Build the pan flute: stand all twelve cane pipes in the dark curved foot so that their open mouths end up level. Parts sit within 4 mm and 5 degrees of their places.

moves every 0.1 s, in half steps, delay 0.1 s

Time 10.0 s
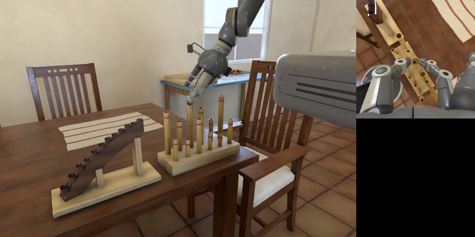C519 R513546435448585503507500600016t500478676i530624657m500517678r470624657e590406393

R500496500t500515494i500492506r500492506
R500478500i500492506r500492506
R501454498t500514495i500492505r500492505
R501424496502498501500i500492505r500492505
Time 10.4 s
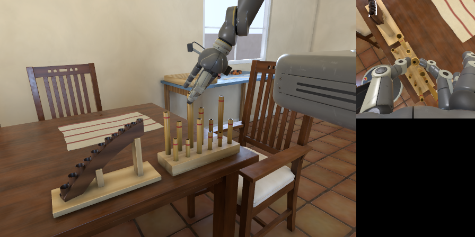C519 R513544435448585503507500600015t500478675i530614665m500517678r470614665e590405392

R502404494502494501500i500492505r500492505
R503396490500492500500i500493504r500493504
R501396483498490499500i500493504r500493504
R491400473498488499500i500493504r500493504
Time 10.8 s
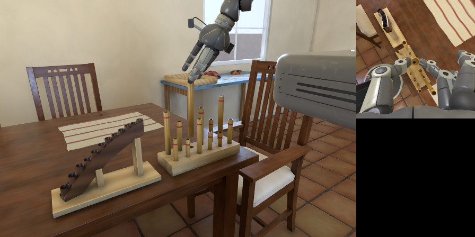C519 R513524433447585503503499600015t500478675i530605671m500517678r470605671e587394375

R476404466500486500500
R458414462499484502500i500494503r500494503
R442424457497484500500
R429438455498486499500
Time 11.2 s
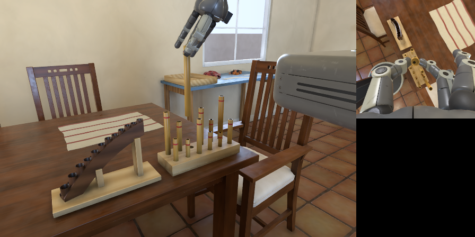C519 R508503426448585498493499600015t500478675i530598675m500517678r470598675e584387358

R420450453500486500500
R413462452499484502500
R409474454499484502500
R406484455499486502500
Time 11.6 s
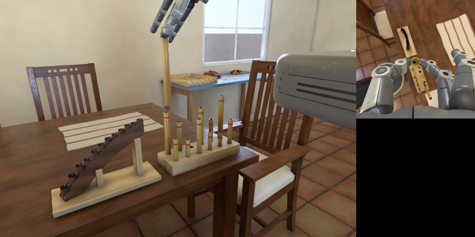C519 R491492415449585491482499598015t500478675i530595676m500517678r470595676e581386353

R404492453500486500500
R406502452500484500500
R409512451500482503500
R413524452500482503500
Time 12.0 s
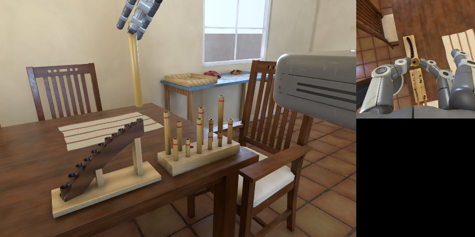C519 R467490403451586484469500595015t500478675i530595676m500517678r470595676e573390363

R417534448500482503500
R423546445499482502500
R429556445500480500500
R435564447502480501500
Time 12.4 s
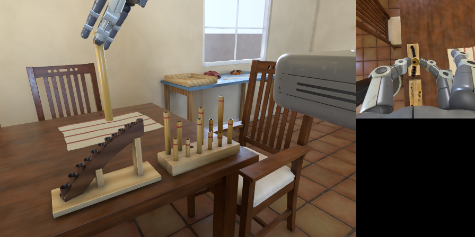C519 R451497392453585477457500590015t500478675i530595676m500517678r470595676e564395371

R438566446500482503500
R437564451500484503500
R438562456502486501500
R444556464500490500500
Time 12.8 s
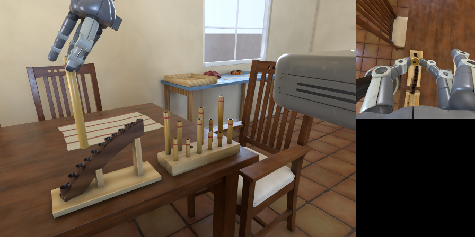C519 R436512380457585471444500583015t500478675i530595676m500517678r470595676e550405379

R453550473500494500500
R468540485
R482530491
R491522495500500503500
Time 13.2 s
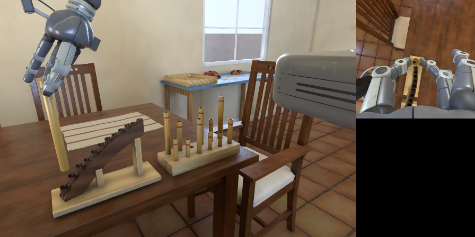C519 R426523374459585468439500579015t500478675i530595676m500517678r470595676e538414382

R496516499
R500508500
hold
hold
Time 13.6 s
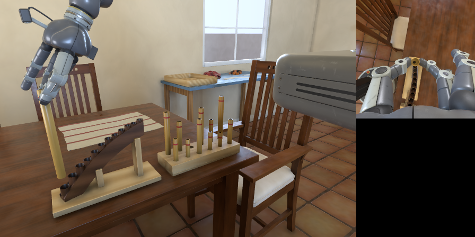C519 R424527373458585468439500579015t500478675i530595676m500517678r470595676e536416383

hold
R500504503
R499508504
R500508503
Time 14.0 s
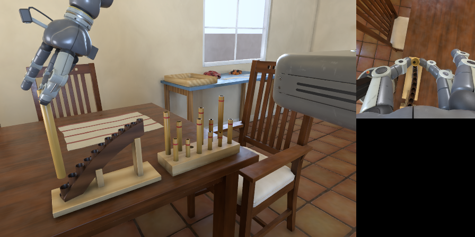C519 R424528373458585468439500579015t500478675i530595676m500517678r470595676e536416383

R502510501
R502518501
R502528501
R502532501
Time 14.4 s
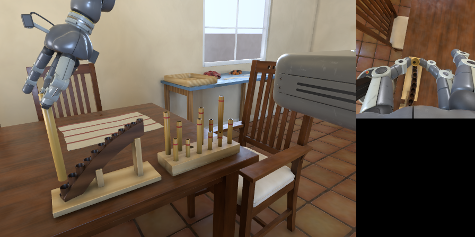C519 R424531374458585468439500579015t500478675i530595676m500517678r470595676e535418384

R502532501
R502532501e493518515
R502530501e495518513
R502520501e497512508
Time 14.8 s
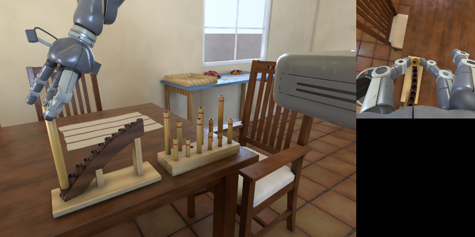C519 R424538374458585468439500579015t500478675i530595676m500517678r470595676e533422387

R501510498e498506503
Re499500502
hold
R500500500
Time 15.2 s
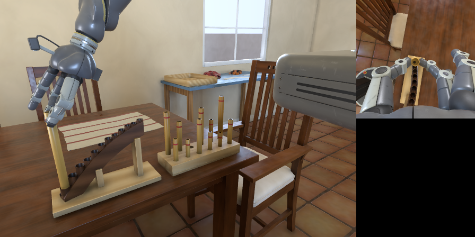C519 R425541374458585468439500579015t500478675i530595676m500517678r470595676e533423388

hold
Rt500511496m500484493
R500500500500502500500t500504499m500494498
R502500501500504500500t500499500m500501500
R503498500500504500500t500498500m500502500
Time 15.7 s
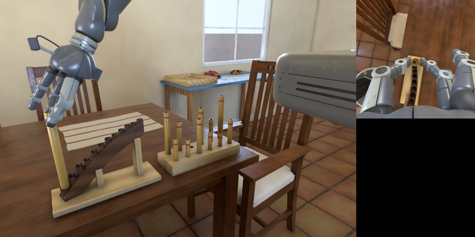C519 R424541374458585469440500580015t500478675i530595676m500517678r470595676e533423388

R501494498500504500500t500496500m500503500
R500480500t500496500m500503500
R503468502500504500500t500490500i500514493m500511500r500514493
R523470513500510500500t500493500i500517491r500517491
